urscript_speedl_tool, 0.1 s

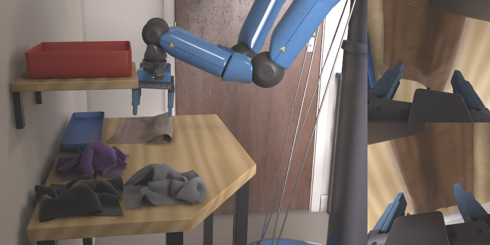R -95 324 1431, -5 100 -8, -100 -5 -3, 89. L -92 324 1308, -6 100 7, 100 6 2, 90. Base. Camera 402, 0 27 96, 100 0 0

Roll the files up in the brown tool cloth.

speedl(in_tool([0.016, -0.059, -0.001, -0.05, 0.06, -0.01]), a=5) # right
rq_move(12) # right
speedl(in_tool([0.010, 0.059, 0.004, 0.00, 0.00, 0.00]), a=5) # left
rq_move(10) # left
set_base([0.000, 0.000, 0.00])
